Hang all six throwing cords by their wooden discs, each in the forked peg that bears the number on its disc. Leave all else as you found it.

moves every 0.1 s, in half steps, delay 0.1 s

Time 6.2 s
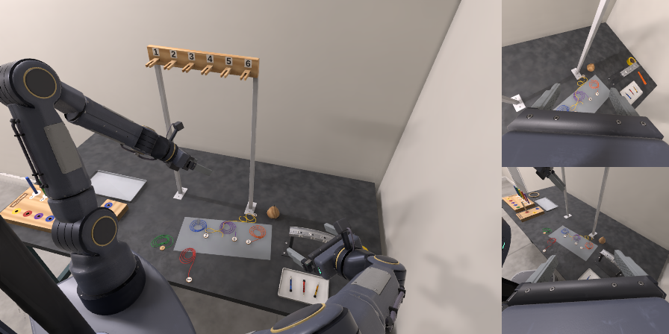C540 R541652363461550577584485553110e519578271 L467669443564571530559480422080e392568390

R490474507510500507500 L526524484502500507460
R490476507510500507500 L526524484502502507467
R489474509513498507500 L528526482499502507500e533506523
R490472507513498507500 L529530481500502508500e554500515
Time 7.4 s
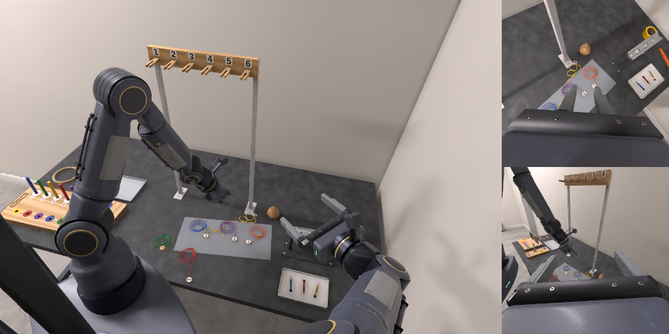C540 R536629369451511587585484550110e521580268 L491697430544585528558497419033e442575392

R490434499527496515500 L540586475498504517500e607564486
R493440496524496515500 L536588479496504513500e588568500
R494448495523498514500 L532594481493502510500e578574511
R497462494517498511500 L522590485493500507500e570574508
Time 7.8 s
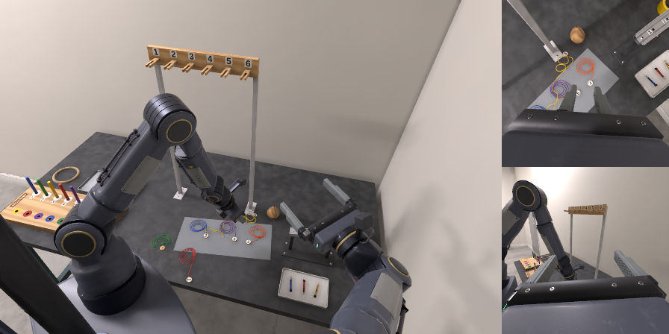C540 R535616368450490586586484549110e522581266 L500717425535590524556500417033e462590391

R496472496513498507500 L515584490495502506500e561574503
R497484497 L508572494e549566497
R496494499501500501500 L504558496e540556496
L500542497
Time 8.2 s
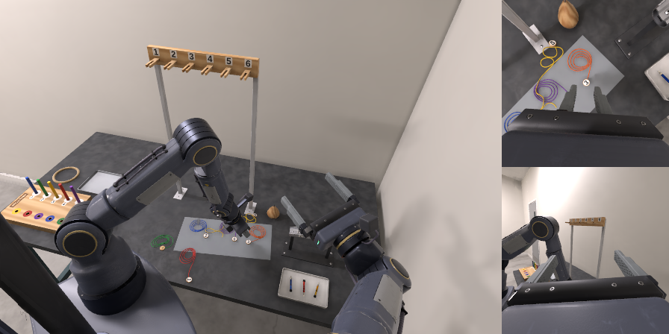C540 R535613368449483585586484548110e522581266 L502733424533592522555500417033e474604390

L499528499
L500514500
hold
hold
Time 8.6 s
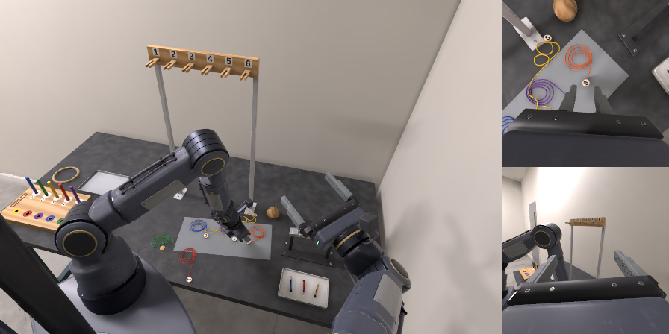C540 R535613368449483585586484548110e522581266 L503737424533592522555500417033e476608389

hold
hold
hold
R494498500 L496496499
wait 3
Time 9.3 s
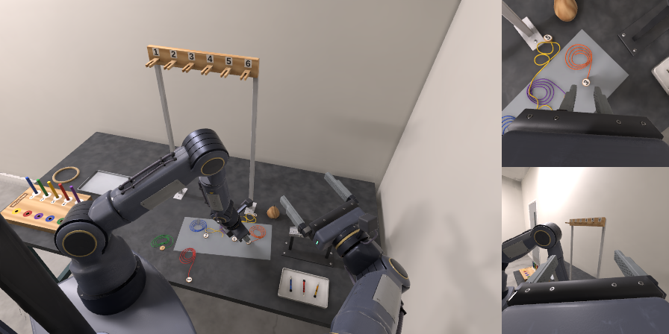C540 R534613368449483585586484548110e522581266 L502737424533592522555500417033e476608389

L504510504
L512522508500498500500
R497498500 L516534509
L517538508
